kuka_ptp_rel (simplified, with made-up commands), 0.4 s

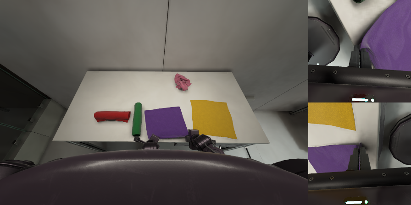R joints -41 25 -8 118 -6 -52 -59, 303 -235 907, 38 1 -93, -93 0 -38, 2. L joints -21 8 -57 103 60 -54 56, 275 14 906, 38 0 -92, 80 -50 33, 2. Torso joints 946. Base. Head 0 58. Camera 119 -2 1643, 53 0 -85, 0 -100 0

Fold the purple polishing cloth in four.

R: PTP_REL {A1 -0.08, A2 -0.01, A3 0.14, A4 0.06, A5 -0.16, A6 0.04, A7 0.08}
R: GRIP(3.2)
L: PTP_REL {A1 13.95, A2 9.94, A3 -15.45, A4 0.14, A5 -1.00, A6 -10.08, A7 18.83}
L: GRIP(0.0)
